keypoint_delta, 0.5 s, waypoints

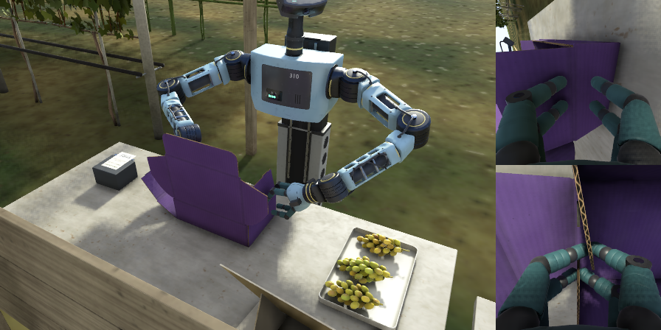R -206 802 1095, -3 100 -7, 87 -1 -50, 0, tips 19 6 123, 19 20 129, -19 6 125, -19 -7 125. L 73 754 969, -72 56 42, 48 83 -28, 29, tips 18 23 131, 19 -22 131, -19 -22 131, -19 23 131. Base. Camera 856, -1 53 85, 100 1 0

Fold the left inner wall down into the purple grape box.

R500505500499501501498501500t500516486i500477491m500487493r500514493 L476492514519521487506520494i500498501m500497501r500500500 B500500500
